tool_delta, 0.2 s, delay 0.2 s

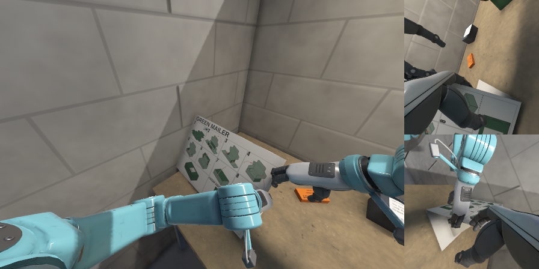R 242 327 214, 17 95 26, -84 0 55, 66, tips 15 5 125, 21 89 125, 5 82 125. L 141 430 222, -14 93 35, -94 0 -35, 64, tips 15 -10 125, 22 -83 125, 13 -95 123. Base. Head 26 35. Camera 553, 0 56 83, 100 0 0

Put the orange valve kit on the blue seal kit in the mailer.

R498506503501500500505t500501500i500499500m499509501 L492504506500504496494t500502500i499498500m488519502 B499495495
